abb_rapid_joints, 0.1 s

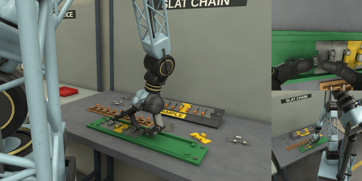R joints 76 26 18 130 10 28 -114, 346 -377 29, 16 15 -98, 68 70 22, 16, tips 0 -21 158, 30 120 161, 0 19 160, -30 122 160. Torso joints 505. Camera -375 -205 394, 95 -19 -26, -19 -98 2
MoveAbsJ [76.0,26.1,18.2,130.1,9.7,28.2,-114.0], vmax, fine, tool0;
g_MoveTo 16.4;
Set_thumb [0.0,-21.1,158.0];
Set_index [30.3,120.3,160.9];
Set_middle [0.0,18.6,159.7];
Set_ring [-30.3,121.6,159.8];
Set_torso [505.5];

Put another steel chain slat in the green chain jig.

MoveAbsJ [74.0,24.4,18.2,128.7,10.2,30.9,-111.0], vmax, fine, tool0;
Set_thumb [0.0,-21.7,158.0];
Set_index [30.3,125.2,156.2];
Set_middle [0.0,18.7,159.6];
Set_ring [-30.3,124.9,157.3];
